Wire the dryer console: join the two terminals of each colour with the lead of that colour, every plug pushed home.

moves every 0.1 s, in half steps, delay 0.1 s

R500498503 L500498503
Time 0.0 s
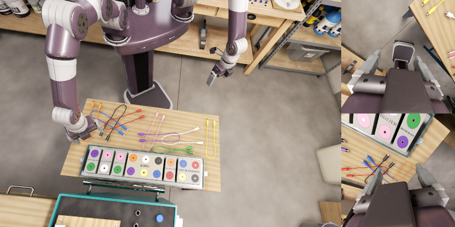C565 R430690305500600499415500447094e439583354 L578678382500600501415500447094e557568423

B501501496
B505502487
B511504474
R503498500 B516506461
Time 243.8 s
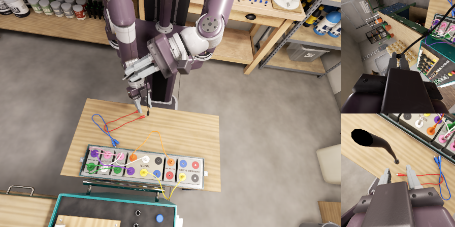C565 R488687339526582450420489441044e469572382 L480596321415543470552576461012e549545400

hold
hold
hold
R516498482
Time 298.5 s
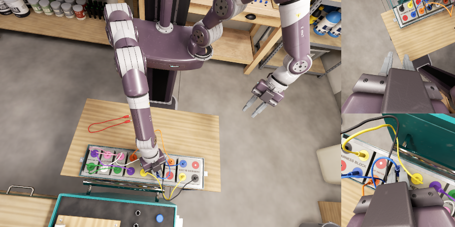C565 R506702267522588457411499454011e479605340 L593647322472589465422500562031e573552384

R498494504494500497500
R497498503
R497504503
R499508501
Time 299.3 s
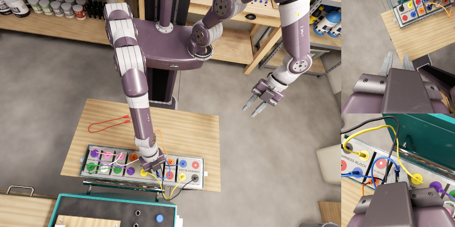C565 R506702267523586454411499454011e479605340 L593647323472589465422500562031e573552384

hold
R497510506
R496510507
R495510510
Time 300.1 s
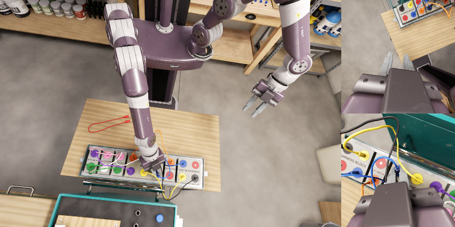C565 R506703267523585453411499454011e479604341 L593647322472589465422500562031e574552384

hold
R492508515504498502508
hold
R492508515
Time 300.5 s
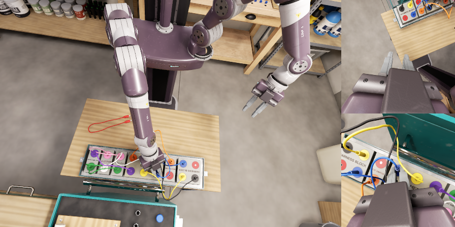C565 R506703267523586454412499453012e479604341 L593647322472589465422500562031e573552384

hold
hold
hold
hold
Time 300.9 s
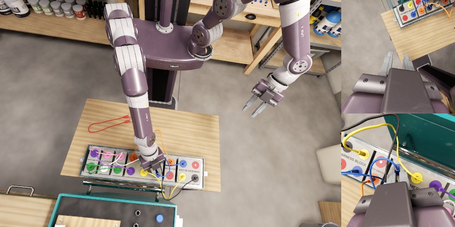C565 R506703268523586454412499453012e479604341 L593647322472589465422500562031e573552384

R492508512
R491508517
R491508517
R491508517
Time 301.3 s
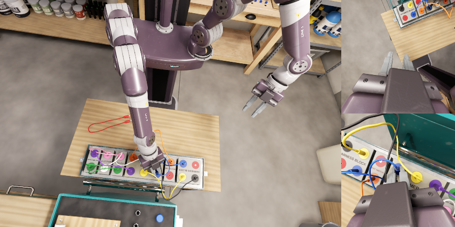C565 R505703268523586454412499453012e478603341 L593647322472589465422500562031e573552384

hold
hold
R497508508
R498508504
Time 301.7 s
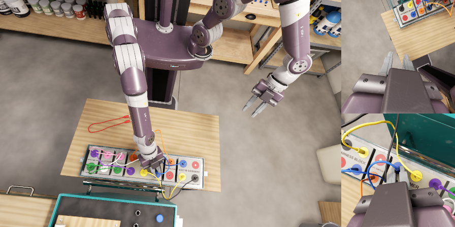C565 R505703269523586454412499453012e478603341 L593647322472589465422500562031e573552384

hold
hold
hold
R498508504501500501490
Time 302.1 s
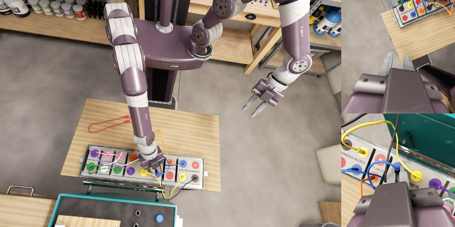C565 R505703269523586454412499453012e478603341 L593647322472589465422500562031e574552384

hold
hold
R498508504501500499500
R498510504
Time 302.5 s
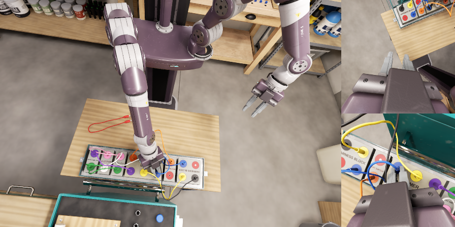C565 R505703269523586454412498453011e478603341 L593647322472589465422500562031e574552384

R498514504
R498518504
R498522504
R500526503
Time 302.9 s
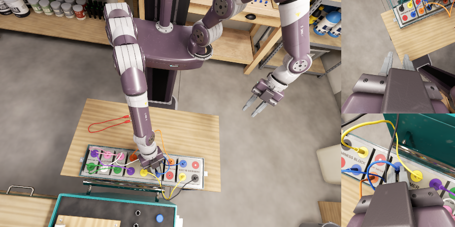C565 R505703269523586454411499453011e478604341 L593647323472589465422500562031e574552384

R500530503
R498534504
R498530504
R497536506
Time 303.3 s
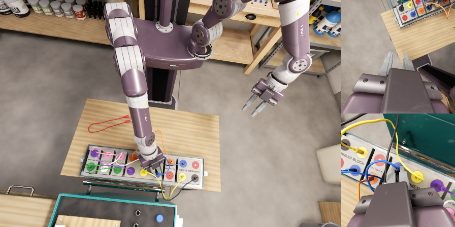C565 R505705268523585453411499454011e479605340 L593647323472589465422500562031e574552384

R497540506
R496544507
R500504494500500500500
hold
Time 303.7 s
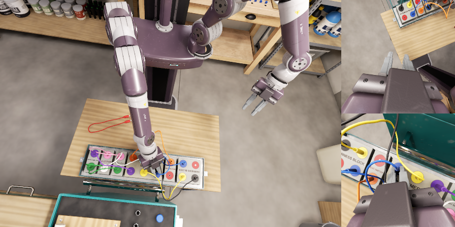C565 R505705268524584452411499454011e478606340 L593647324472589464422500562031e574552383

hold
R500504494500500500500
hold
hold
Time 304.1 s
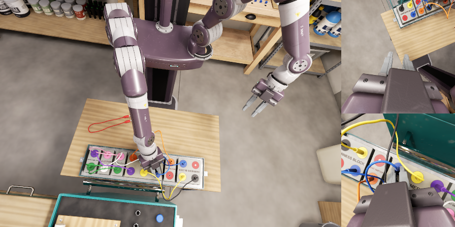C565 R505705268524585453412499453011e478605340 L593647323472589465422500562031e574552384

R500502494
hold
hold
hold
R499500501500500500500
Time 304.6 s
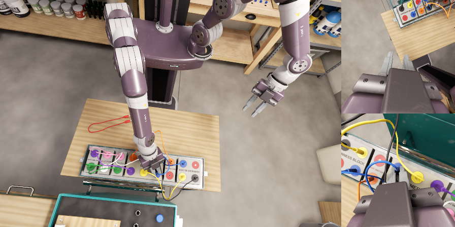C565 R505705268524585454412499453011e478605340 L593647323472589465422500562031e574552384

hold
hold
hold
R497498503
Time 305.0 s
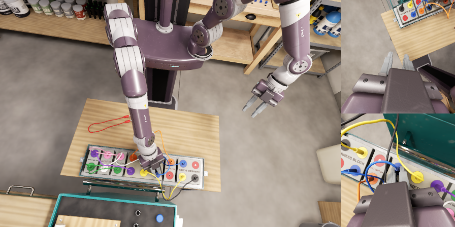C565 R505705268524586454412499453011e478605340 L593647322472589465422500562031e574552384

hold
hold
hold
R497498503500500500519
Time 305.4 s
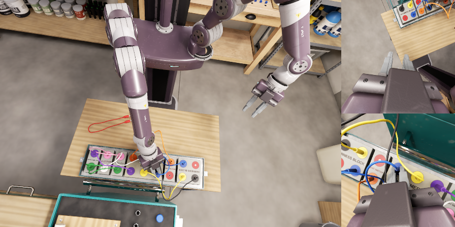C565 R505705268524586454412499453011e478605340 L593647322472589465422500562031e573552384

hold
hold
R498498504
R497492506
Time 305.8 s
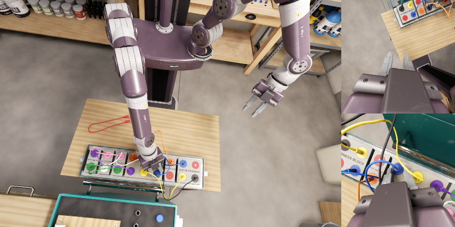C565 R505705268524586454412499453030e478605340 L593647322472589465422500562031e573552384

R492470512497500500500
R486442524
R482410536
R479390545499496501500
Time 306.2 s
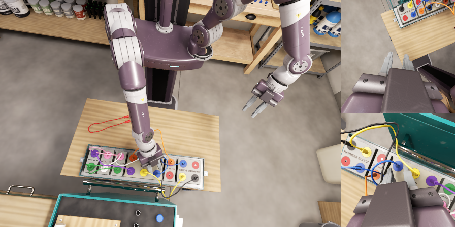C565 R503696271524585453412499453030e477598343 L593647322472589465422500562031e573552384

R479392542494482505500
R479406533488468508496
R481428523486460508500
R480442516484454507500
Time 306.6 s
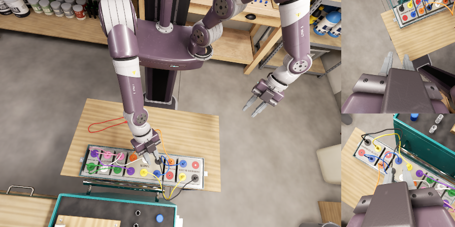C565 R500674278528583451420491440026e473578353 L593647322472589465422499562031e574552384

R475454518481452506500
R472460520479450503500
R467466523476448501500
R459472527472446499500
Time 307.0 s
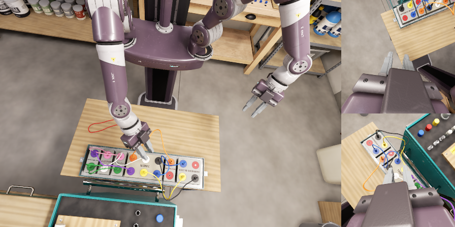C565 R495665282542577452447478418026e465573359 L593647322472589465422499562031e574552384

R455480531466444499500
R453488535462444497500
R450496541456444494500
R449500545451444494500
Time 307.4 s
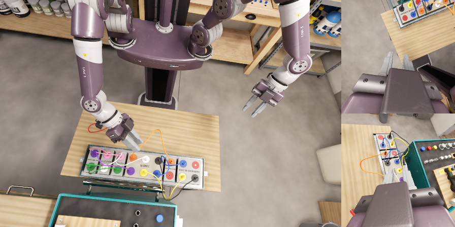C565 R485661289562564454482455413026e454573362 L593647322472589465422500562031e574552384

R449504551446444495500
R450506552442444497500e442548499 Le499500499
R452506551438446498500
R454506551436448499500
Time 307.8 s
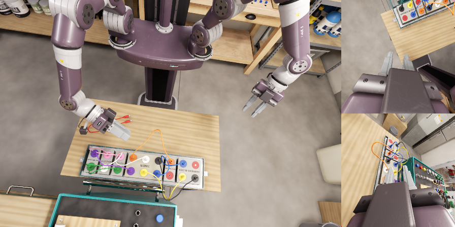C565 R474662299580545461514423438026e442581362 L593647322472589465422500562031e574552384

R456506549436448499500
R459508547436448502500
R460508545436448502500
R460508545438446503500
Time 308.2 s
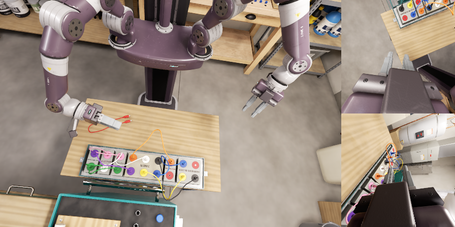C565 R465664309592531477530405489026e431591361 L593647322472589465422500562031e574552384

R460508545439446505500
R463512545439446505500
R466518545439444505500
R466522543440442504500
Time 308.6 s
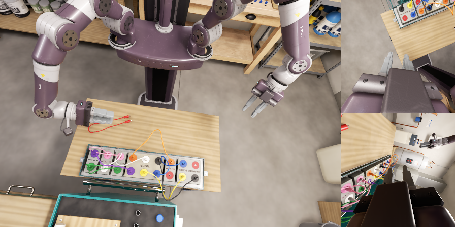C565 R456666319595530501526414544026e425599360 L593647322472589465422500562031e574552384

R467530541443440501500
R473540539445438499500
R480548535446438498500
R486554529446438495500
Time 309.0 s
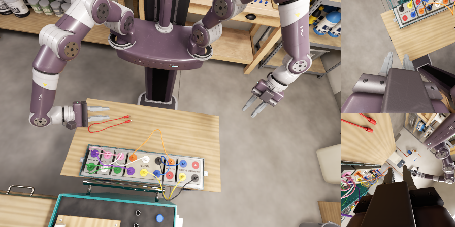C565 R450675328587538531493446584026e424609356 L593647322472589465422500562031e574552384

R492560524445438491500
R498568518445440488500
R505582514447444487500
R510592510451452486500
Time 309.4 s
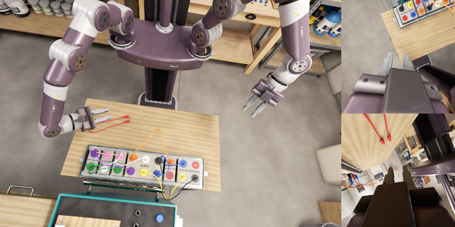C565 R449687331574547548456480587026e427616352 L593647322472589465422500562031e574552384

R511590509466468490500
R510576507483486497500
R505542506493496498500
R501512501
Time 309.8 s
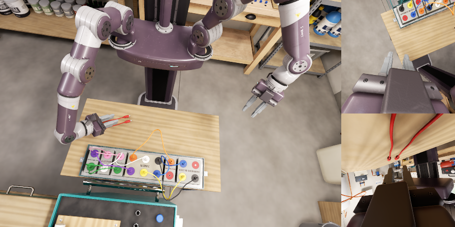C565 R451705333567553552438500579026e431628350 L593647322472589465422500562031e574552384

hold
hold
R500498503
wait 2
R501498501
hold
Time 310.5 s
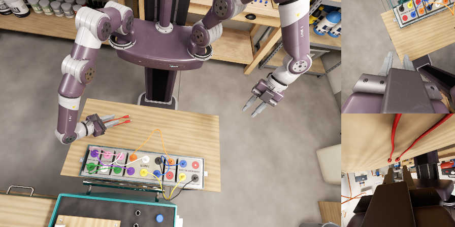C565 R451706333567553552438501579026e431629350 L593647322472589465422500562031e574552384

hold
R504500504500504500500
R526510522500520500500
R550520539501538501500
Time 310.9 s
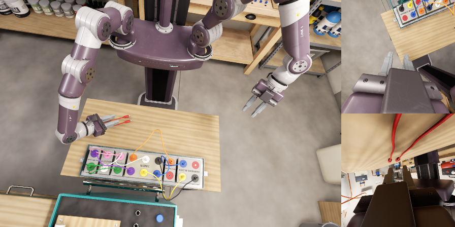C565 R452706333568553551439501579026e431629350 L593647322472589465422500562031e574552384

R550524539501548501500
R539526530499546501500
R523528519499530501500
R511526512
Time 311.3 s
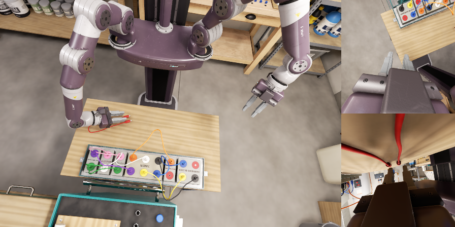C565 R461711340580553529466500594026e430623357 L593647323472589465422500562031e574552384

R507522504
R506508500501500499474
R503504500500500500500
hold
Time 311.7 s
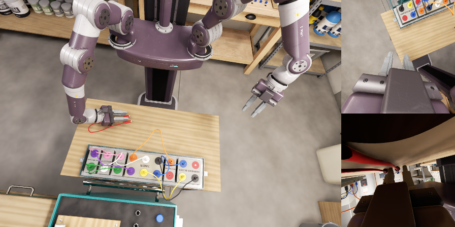C565 R463715341581553524471500596018e430625358 L593647322472589465422500562031e574552384

hold
hold
hold
R501470504 L500498503500500500514
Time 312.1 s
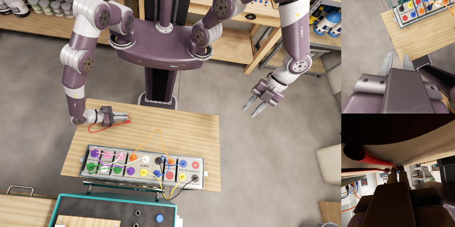C565 R463715340581553524471501596010e430625358 L593647322472589465422500562031e574552384

R503436500
R513404496500500500500 L500498503
R527386494501502499500
R543382487507510499500
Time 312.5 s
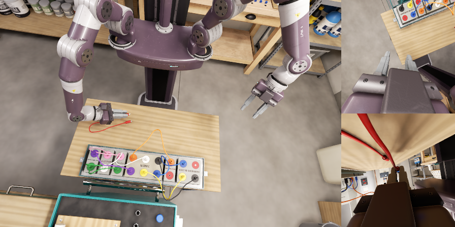C565 R464703340581554524472500596010e432614360 L593647322472589465422500562045e574552384

R555384479513522496500
R560384471523534495500e538426535
R562386467530542494500e535428538 Le499500499
R561386465531544493500
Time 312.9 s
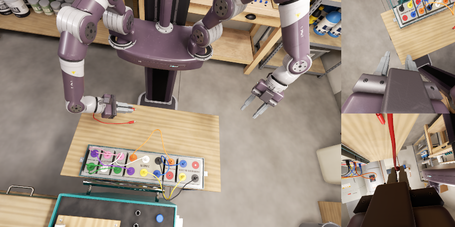C565 R475678335584552516487491599010e440594366 L593647322472589465422500562045e574552384

R558386465533540494500
R558384465537536493500
R556384467537532493500
R556384467537528493500
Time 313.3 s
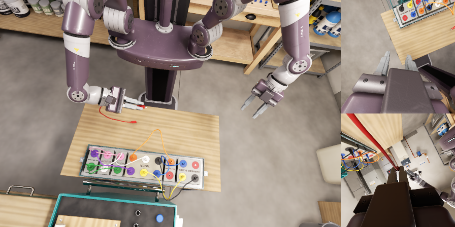C565 R488655328589546502516467593010e447579374 L593647322472589465422500562045e574552383

R559386467537526493500 L496502501
R562390467534526496500 L483520494499502501500
R565392467531526495500 L468542483497504503500
R572396466530530497500 L454564474494506508500
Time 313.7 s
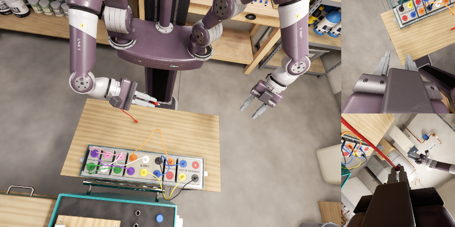C565 R501631320590543495531443576010e454568380 L592649321471589465422499563045e574553382

R578402463526534498500 L444576470491508511500
R586410463520540498500 L442582467490510510500
R592418464517544498500 L442582467487512509500
R599430465511544498500 L442580467484514509500
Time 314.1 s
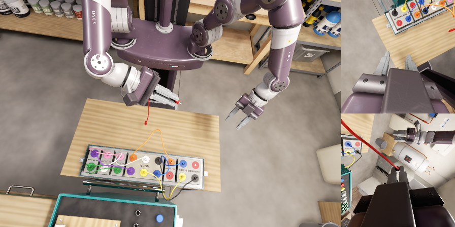C565 R518611312588543482546429553010e460561386 L581665315463585463426497567045e578560371

R603438467509538497500 L440578465484514509500
R590452473504526496500 L447568470490510507500
R573466481500514497500 L460554477493506504500
R540478493499506499500 L478528488
